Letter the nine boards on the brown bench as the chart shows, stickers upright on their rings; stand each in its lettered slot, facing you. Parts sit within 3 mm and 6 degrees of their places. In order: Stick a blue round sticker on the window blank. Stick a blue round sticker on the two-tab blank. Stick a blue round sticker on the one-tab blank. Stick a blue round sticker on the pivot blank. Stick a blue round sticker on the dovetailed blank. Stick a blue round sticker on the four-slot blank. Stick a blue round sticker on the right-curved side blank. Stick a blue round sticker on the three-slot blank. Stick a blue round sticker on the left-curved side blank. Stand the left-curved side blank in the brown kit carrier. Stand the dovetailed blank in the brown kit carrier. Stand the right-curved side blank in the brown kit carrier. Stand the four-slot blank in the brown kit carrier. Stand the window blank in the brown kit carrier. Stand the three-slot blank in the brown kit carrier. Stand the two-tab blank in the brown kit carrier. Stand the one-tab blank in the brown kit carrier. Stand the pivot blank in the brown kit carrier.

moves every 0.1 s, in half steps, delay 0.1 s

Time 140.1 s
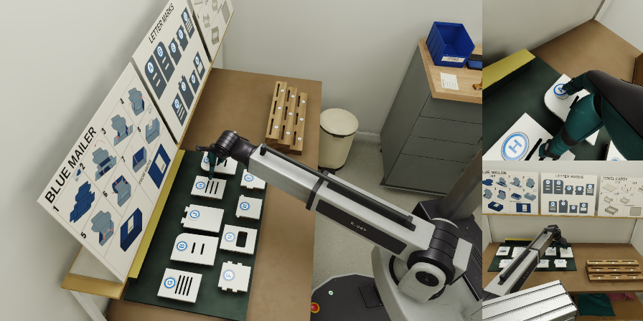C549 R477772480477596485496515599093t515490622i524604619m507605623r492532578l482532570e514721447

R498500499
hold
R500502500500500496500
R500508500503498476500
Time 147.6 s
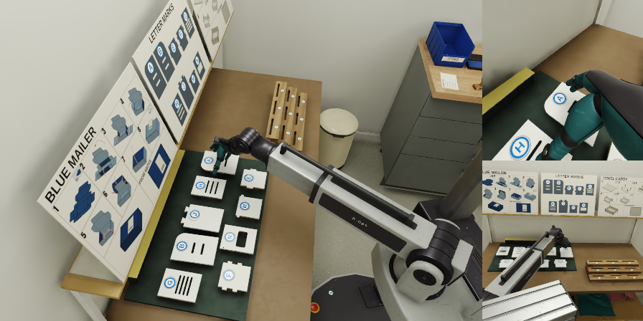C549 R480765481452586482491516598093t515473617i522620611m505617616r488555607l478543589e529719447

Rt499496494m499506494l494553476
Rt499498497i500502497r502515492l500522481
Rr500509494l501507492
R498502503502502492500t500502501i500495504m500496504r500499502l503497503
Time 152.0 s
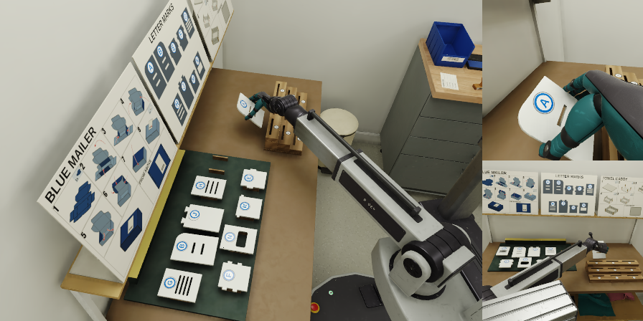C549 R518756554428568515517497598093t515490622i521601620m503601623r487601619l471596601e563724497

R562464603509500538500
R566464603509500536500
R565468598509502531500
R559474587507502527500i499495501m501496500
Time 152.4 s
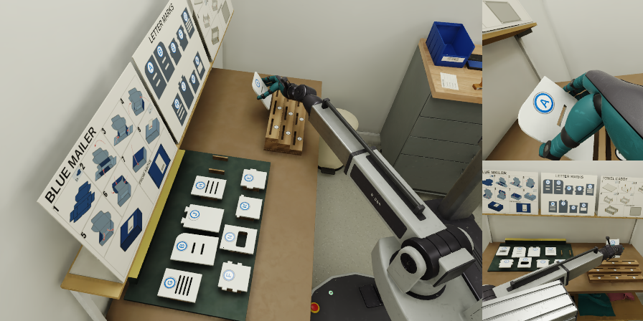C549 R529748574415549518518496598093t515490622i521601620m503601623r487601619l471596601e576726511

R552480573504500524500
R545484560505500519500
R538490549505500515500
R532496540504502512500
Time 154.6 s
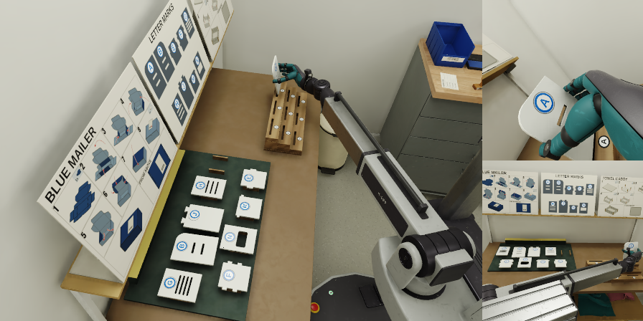C549 R546748596405522520519495598093t515490622i521601620m504601623r488601619l471596601e595738535

R493510496503502507500
R494504491
R496502488501500503500
R497500493498498503500
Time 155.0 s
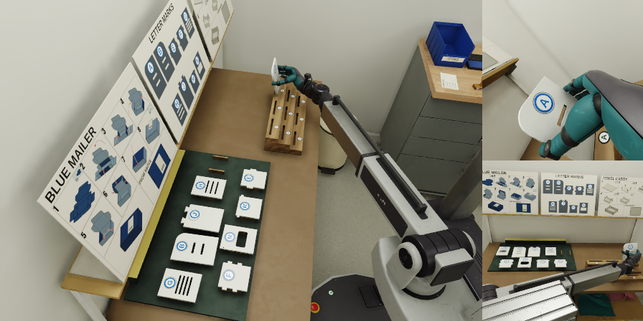C549 R545750596404518521520494598093t515490622i521601620m504601623r488601619l471596601e594743534

R497502501495496501500
R498502503492494502500t500517502i500495501m500495501r500493502
R501502503492496505500
R509506501497498512500
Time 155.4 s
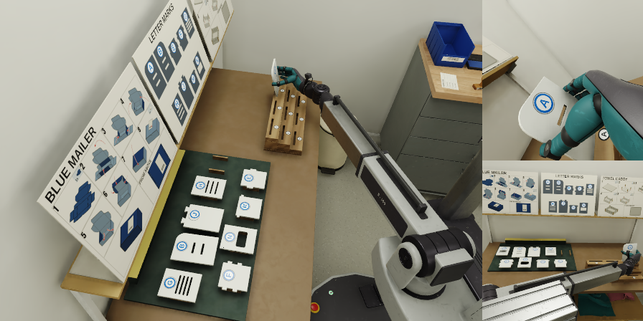C549 R545751596403517517517498598093t514490622i521601620m504601623r488601619l471596601e595743535

R517510499499500521500
R513506498501500517500
R504500498t501516502r500495501
hold
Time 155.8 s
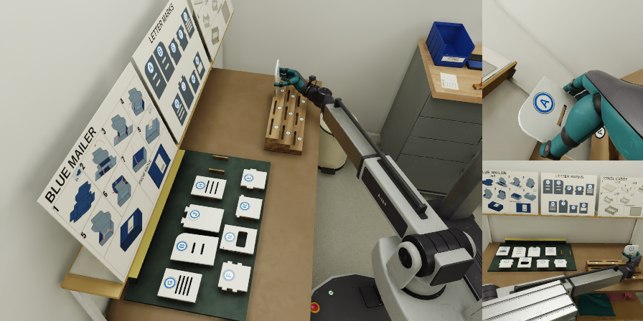C549 R547752596402506517517501599093t514490622i521601620m504601623r487601619l471596601e597748536

hold
R504506498501498505500
R508512498503498511500
R508514498503498514500
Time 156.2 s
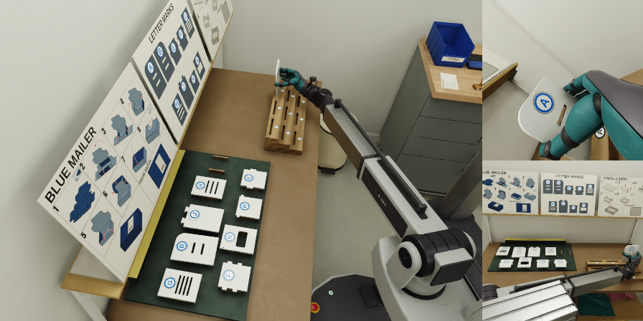C549 R548752596401504516516501599093t515490622i521601620m504601623r487601619l471596601e598749536

R507512497503498514500t499513502i500497501m500496500r500496501
R504508498t499504501i500499500m500499500r500499500
R499504497501500503500t500499500i500501500m500501500r500501500
Rl500501499
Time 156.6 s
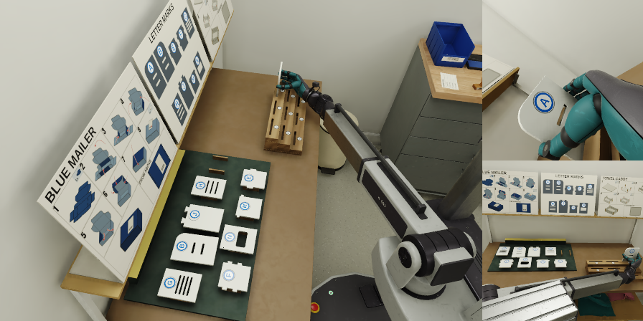C549 R550755596401495516516500599093t516490622i521602619m504601623r487601619l471596601e599755537

Rt499499500m500501500r500501500l500502499
Ri500501500m500501500r500501500l500502499
Rt499497498i500503499m500503500r500502500l500504498
Rt500495496i500506496m500508497r500508498l500508495
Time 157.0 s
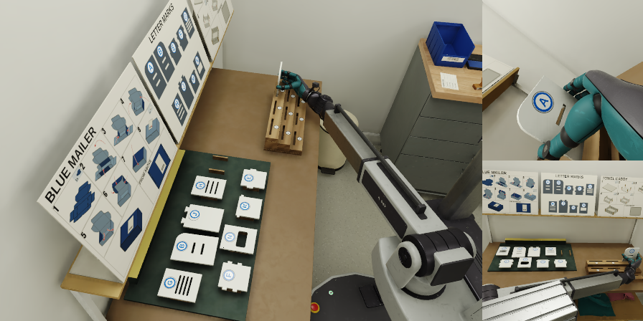C549 R550755596401495516516500599093t515487621i521604619m504603623r487603619l471598600e599756537

Rt500495497i500507496m500508496r500509497l500508495
Rt500498499i500505497l500507495
R505496496i500501499m500502499l500503498
R527492490499500497500
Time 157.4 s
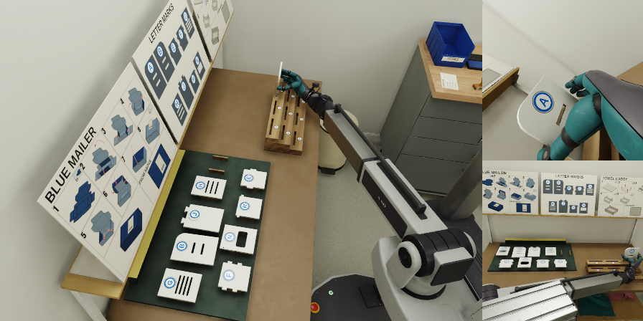C549 R550755596401495516516500599093t515483618i521611616m504611619r487612616l471607594e599756537

R543486475498500492500
R546482444498500480500
R530482411494500471500
R503484387493500465500
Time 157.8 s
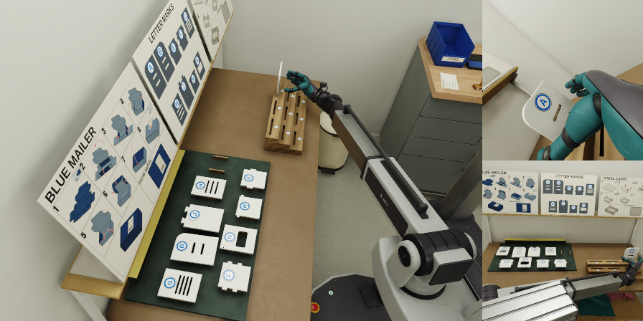C549 R558753588401505516516500599093t515483619i521610616m504611619r487612616l471607594e606751530

R476490378494500464500t499498499i500502499m500502499r500501499l500502499
R457494378496500465500i500502498r500502498l500502498
R445496383495498466500t499498499m500502499
R434500385494498468500t499499499
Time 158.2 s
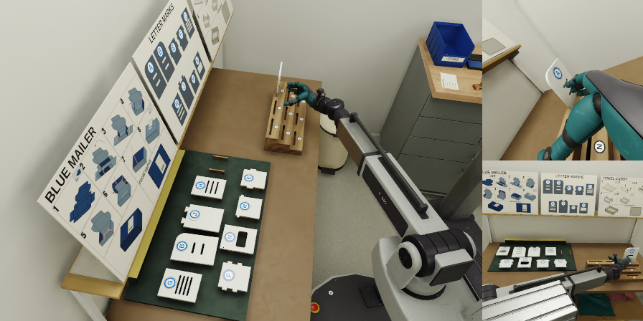C549 R552752560407533516517501599093t514482618i521612614m504613618r487614614l471609593e601736500

R430502388495498469500t500500499
R425504389496498467500
R421504394495498466500t501500500
R419506395494498468500
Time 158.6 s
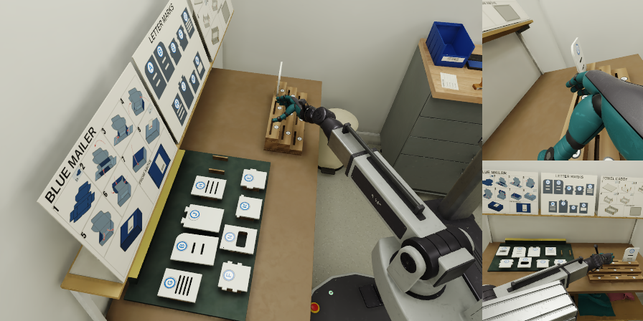C549 R537754536417555514517500599093t515482617i521612614m504614618r487614614l471610593e586728479

R418506396495500469500
R418508399495500469500
R418508399494498471500
R418508399494498471500
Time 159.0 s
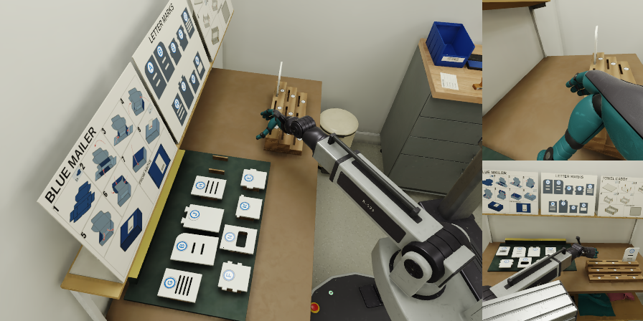C549 R521756514431572512517500599093t515481617i521612614m504614618r487614614l471610593e567723460

R419510398496498472500
R420510396496498472500
R420510396493500473500
R421512394493500473500
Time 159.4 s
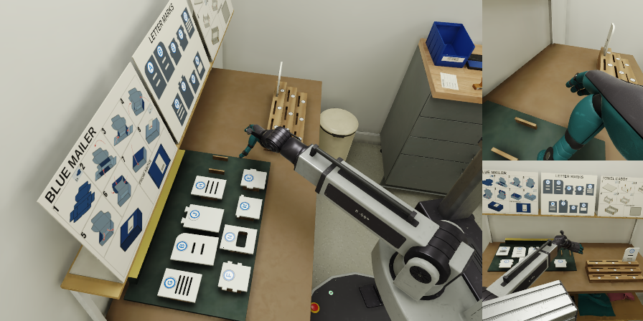C549 R504759492448585509517500598093t515481617i521612614m504614618r487614614l471610593e548719443

R424514393495498474500
R427516393494498475500
R427516393494498475500
R428516391494498475500
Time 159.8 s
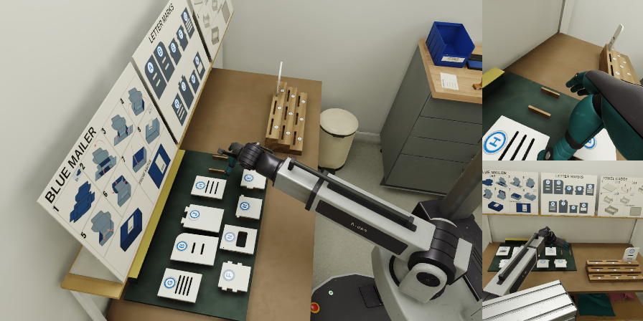C549 R490762469465593507517499598093t515481617i521612614m504614618r487614614l471610593e528718426

R431518390494498475500
R437520392494498475500
R442522399494498475500
R449522411493500477500
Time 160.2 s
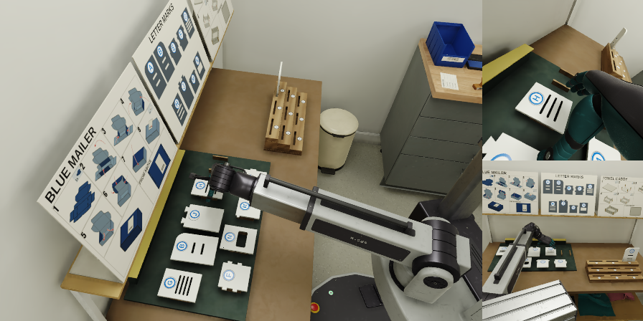C549 R479765448480598505517499599093t515481617i521612614m504614618r487614614l471610593e513718412

R457522425494500480500
R466522440494498482500
R473524451495498485500
R480526464497500486500
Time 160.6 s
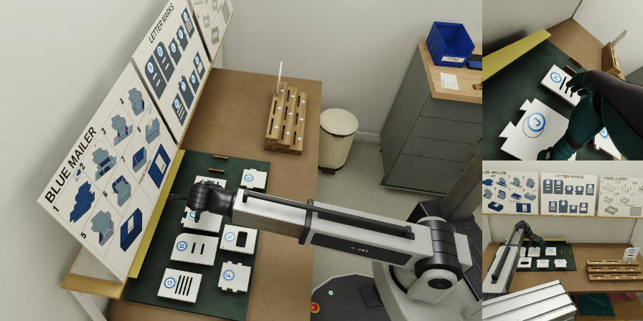C549 R471770433494600502517499599093t515481617i521612614m504614618r487614614l471610593e498720400

R486524477496500488500
R492514490
hold
R500500500
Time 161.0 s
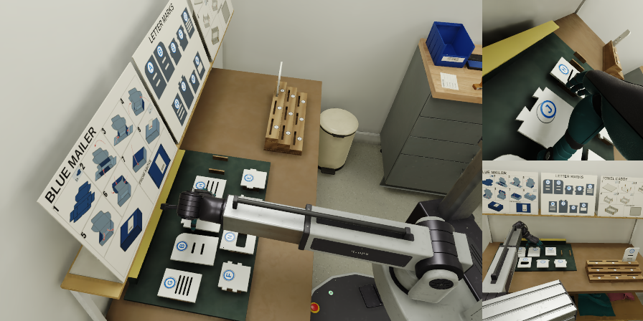C549 R469774429500600500517500599093t515481617i521612614m504614618r487614614l471610593e492723396

hold
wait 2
R499502502501500498500
hold
R499502502
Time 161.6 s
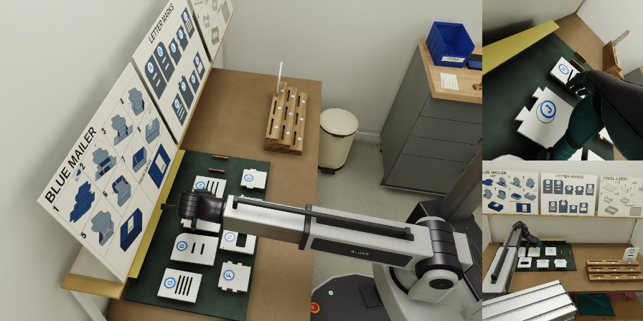C549 R469774429501600500517500599093t515481617i521612614m504614618r487614614l471610593e492723396

R499500502
hold
hold
R500510500
R502522501m500499500r500501500
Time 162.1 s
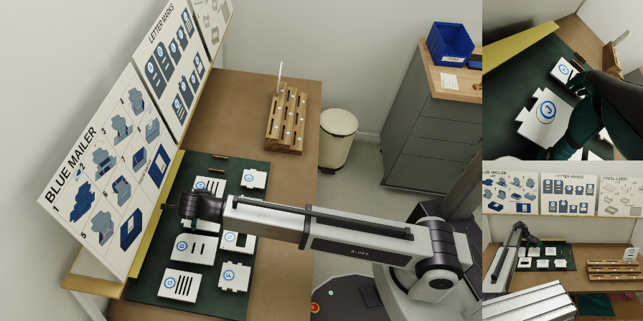C549 R469774429501600500517500599093t515481617i521612614m504614618r487614614l471610593e492724396

R502526504t500504502i500497502m500495502r500497502l500496503
R502522501t500508504i500493504m500492504r500493504l500493505
R500516500t500510504i500491505m500490504r500490505l500492506
R498508499t500509503i500490505m500489503r500490503l501492505
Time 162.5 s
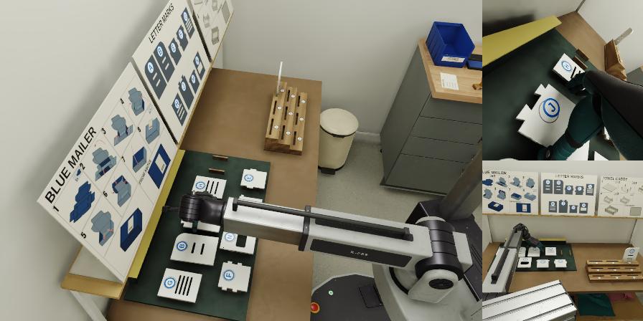C549 R470779430501600500517500599093t515485619i521609616m504609620r487611616l471606596e492727397

Ri500490503m500491501r500490502l501496502
Rt500504501i500498501l500498501
Rt500495498i500503499m500501500r500496500l500497502
Rt500503500i500501500m500500501
